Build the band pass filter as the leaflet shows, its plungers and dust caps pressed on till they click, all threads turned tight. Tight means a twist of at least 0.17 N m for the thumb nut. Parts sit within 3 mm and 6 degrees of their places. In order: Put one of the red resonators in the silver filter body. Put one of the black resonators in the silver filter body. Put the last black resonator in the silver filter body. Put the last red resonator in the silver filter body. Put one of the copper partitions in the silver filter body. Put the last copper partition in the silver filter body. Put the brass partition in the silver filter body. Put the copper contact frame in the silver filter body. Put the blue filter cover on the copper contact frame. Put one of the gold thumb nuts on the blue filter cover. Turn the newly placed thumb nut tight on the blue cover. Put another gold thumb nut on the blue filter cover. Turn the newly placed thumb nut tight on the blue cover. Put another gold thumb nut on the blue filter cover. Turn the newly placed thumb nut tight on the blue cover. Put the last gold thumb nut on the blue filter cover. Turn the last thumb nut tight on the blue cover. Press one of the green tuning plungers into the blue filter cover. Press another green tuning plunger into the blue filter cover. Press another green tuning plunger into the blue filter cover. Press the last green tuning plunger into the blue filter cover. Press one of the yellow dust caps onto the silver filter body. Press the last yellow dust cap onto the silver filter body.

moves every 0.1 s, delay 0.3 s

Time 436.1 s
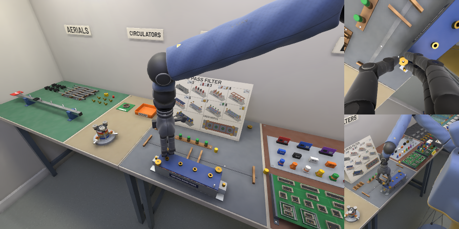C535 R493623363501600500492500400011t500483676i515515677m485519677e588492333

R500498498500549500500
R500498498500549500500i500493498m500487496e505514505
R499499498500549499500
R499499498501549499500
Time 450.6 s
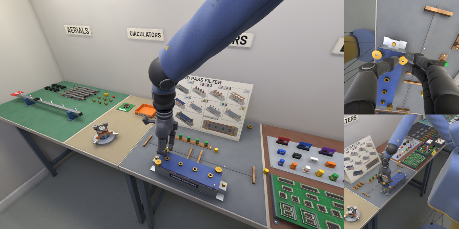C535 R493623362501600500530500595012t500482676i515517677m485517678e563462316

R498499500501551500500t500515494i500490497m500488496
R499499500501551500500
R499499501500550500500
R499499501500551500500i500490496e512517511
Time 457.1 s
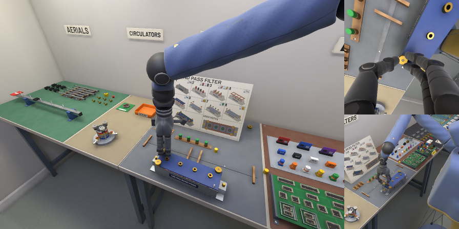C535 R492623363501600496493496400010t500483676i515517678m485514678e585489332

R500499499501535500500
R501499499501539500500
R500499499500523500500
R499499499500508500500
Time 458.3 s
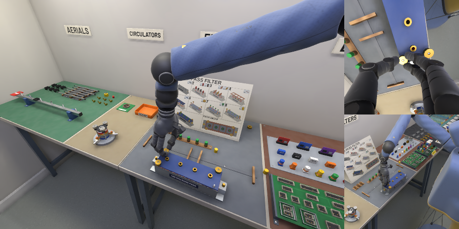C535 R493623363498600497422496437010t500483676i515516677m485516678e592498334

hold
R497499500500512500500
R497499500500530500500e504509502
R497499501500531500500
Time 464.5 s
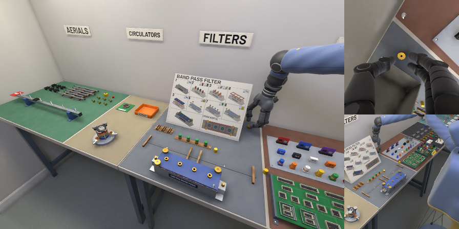C535 R612632420488599505520507402031t500473677i515526678m485526679e643511311

R498510502
R498506501500499500500
R499504500
R499503499500500500500
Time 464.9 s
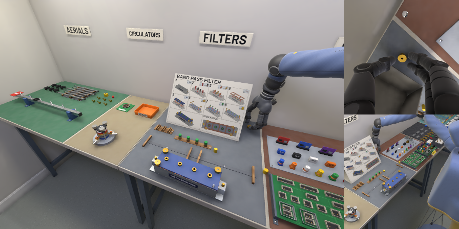C535 R611637421488599505520507402031t500473677i515526678m485526679e642515313

hold
R499502500t500505500i500497501m500494500
hold
Rt500506500m500494500
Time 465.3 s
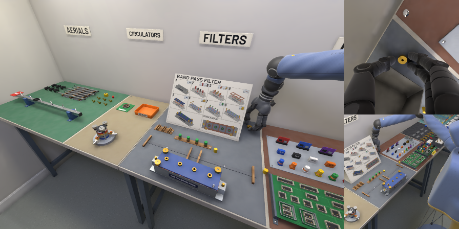C535 R611638422488599504520507402031t500473677i515525677m485526679e642516314

Rt500505500i500496501m500493500
Rt500505500m500494500
Rt500505500i500496501m500493500
Rt500501500i500496500m500498499
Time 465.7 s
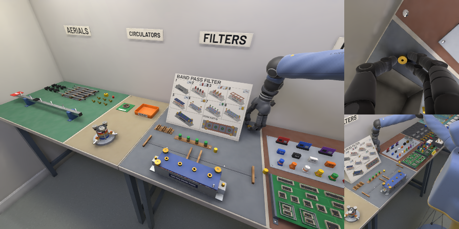C535 R612638422489599504520506402021t500478677i515524678m485520679e642516314

Ri500495500
Ri500495500
hold
Ri500496501
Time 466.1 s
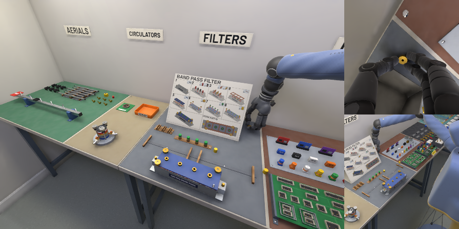C535 R612638422489599504520506402015t500481677i515520678m485517679e641516314

Rt500505498i500499500m500497499
Rt500510496i500496498m500493497
Rt500515494i500492497m500489496
Ri500491497m500489496
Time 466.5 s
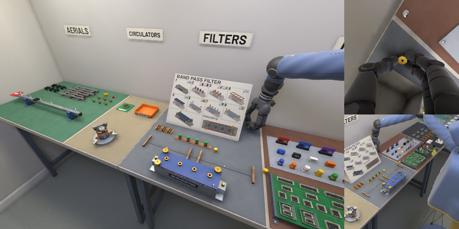C535 R612638422489599504520507402014t500480677i515517678m485517678e642516314

Rm500489496
hold
hold
R499494496
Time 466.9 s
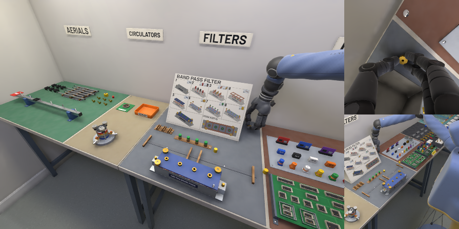C535 R611638422488599504520507402011t500483676i515517677m485516678e642516314

R499486491
R499478480e510486485
R498475468t500507497
R497475461
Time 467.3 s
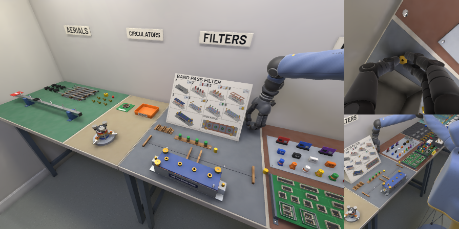C535 R611636420488599505520507402000t500489674i515512676m485510676e643514312

R496477459
R492480459
R486482459499499500500e515488475
R477483459499494500500e510488480
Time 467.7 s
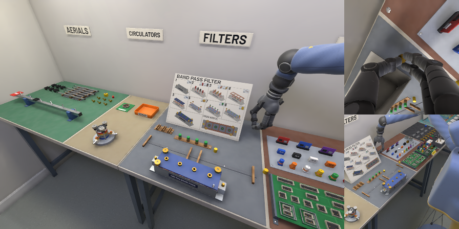C535 R611626405488599505520508402000t500489674i515512676m485510676e652506299

R469484459499487500500e506487483
R464486461499477500500e500486490
R461487462499468500500e495483494
R460488463500461501500e492482497
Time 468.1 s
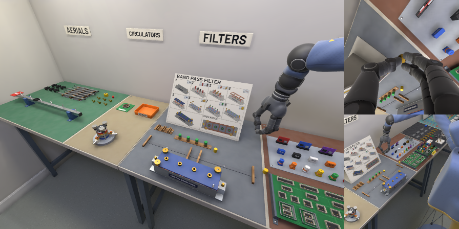C535 R602620388488599504529508405000t500489674i515512676m485510676e657500289

R460488463500457501500
R461488464499457501500
R460490464499457500500
R459492463499456501500e480480506
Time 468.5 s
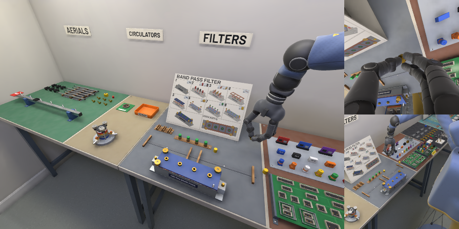C535 R586615372487599499574508433000t500489674i515512676m485510676e654492286

R458494462499456501500e478479507
R459496462499456501500e477481509
R459498463499457501500e476484512
R459500463499457501500e473484514
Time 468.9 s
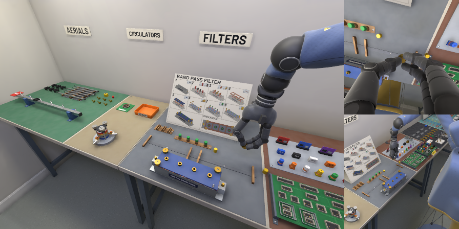C535 R570612356491599491599509490000t500489674i515512676m485510676e646482288

R459501462499457501500e470484515
R459501463499457501500e468485515
R459501463499458501500e465485516
R461503464499462500500
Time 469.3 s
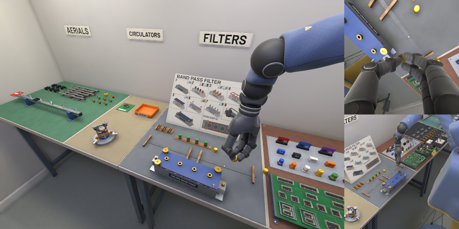C535 R554612340497599486585509551000t500489674i515512676m485510676e634474293

R465505467499468500500
R474508476499477501500
R486509487499486501500
R494506494
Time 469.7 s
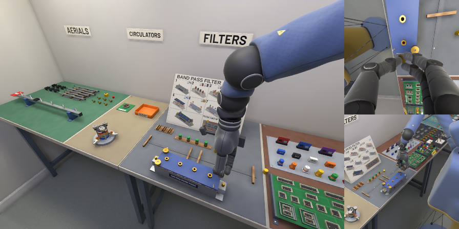C535 R538614325506599486544510589000t500489674i515512676m485510676e618468301

hold
R498499500500500500500
hold
R499498500
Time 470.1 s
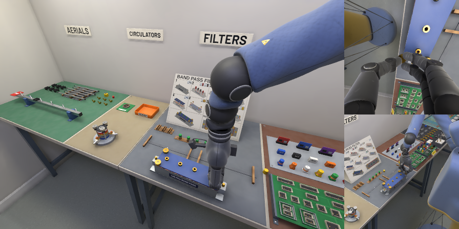C535 R535617321507599486532511594000t500489674i515512676m485510676e615468304

R502496501499502500500
R507495502498504501500
R516496505497506501500e519504489
R524497508497509501500e525506487
